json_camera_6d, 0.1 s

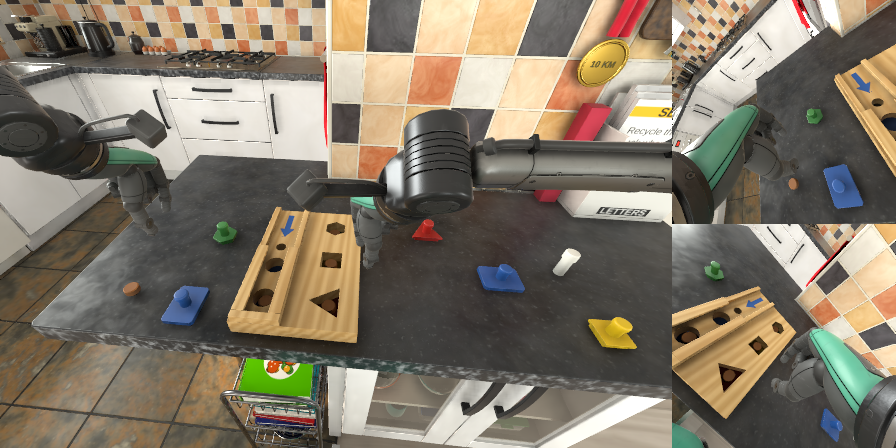R 42 37 422, -1 76 64, -18 -64 75, 17, tips 14 25 125, 15 69 126, 6 43 74, -10 40 66, -21 39 60. L -278 -14 440, -2 77 64, 9 64 -76, 26, tips 15 -18 125, 15 -74 126, 6 -43 74, -10 -40 66, -21 -39 60. Base. Camera 414, 1 -77 -64
{"right": {"position": [0.042, 0.037, 0.422], "rotation": [-0.984, 0.106, -0.145, -0.179, -0.636, 0.750], "gripper": 0.017, "thumb": [0.014, 0.025, 0.125], "index": [0.015, 0.069, 0.126], "middle": [0.006, 0.043, 0.074], "ring": [-0.010, 0.040, 0.066], "little": [-0.021, 0.039, 0.060]}, "left": {"position": [-0.278, -0.014, 0.440], "rotation": [0.996, -0.042, 0.077, 0.086, 0.642, -0.762], "gripper": 0.026, "thumb": [0.015, -0.018, 0.125], "index": [0.015, -0.074, 0.126], "middle": [0.006, -0.043, 0.074], "ring": [-0.010, -0.040, 0.066], "little": [-0.021, -0.039, 0.060]}, "base": [0.000, 0.000, 0.000]}

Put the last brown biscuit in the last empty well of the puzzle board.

{"right": {"position": [0.096, 0.023, 0.422], "rotation": [-0.984, 0.109, -0.142, -0.178, -0.634, 0.752], "gripper": 0.017, "thumb": [0.014, 0.025, 0.125], "index": [0.015, 0.069, 0.126], "middle": [0.006, 0.043, 0.074], "ring": [-0.010, 0.040, 0.066], "little": [-0.021, 0.039, 0.060]}, "left": {"position": [-0.318, 0.029, 0.448], "rotation": [0.996, -0.038, 0.075, 0.082, 0.641, -0.763], "gripper": 0.025, "thumb": [0.015, -0.018, 0.124], "index": [0.015, -0.072, 0.125], "middle": [0.006, -0.043, 0.075], "ring": [-0.010, -0.040, 0.065], "little": [-0.021, -0.039, 0.060]}, "base": [0.000, 0.000, 0.000]}
